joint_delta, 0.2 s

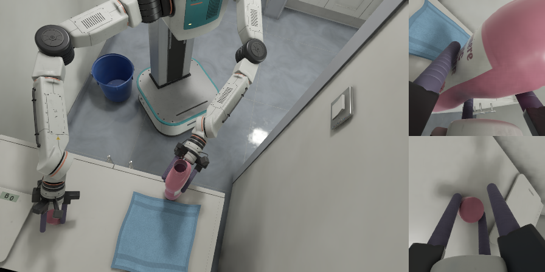R joints 114 84 54 67 56 55 -61, 597 -881 31, 41 -49 -77, 51 -58 64, 58. L joints 71 -20 96 45 42 6 84, 695 -474 96, 45 -88 -16, -38 -35 86, 85. Torso joints 622. Camera 898 -626 1046, -28 33 -90, 53 84 14

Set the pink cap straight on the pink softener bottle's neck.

R504501501502497505497478 L499501502502497501499491
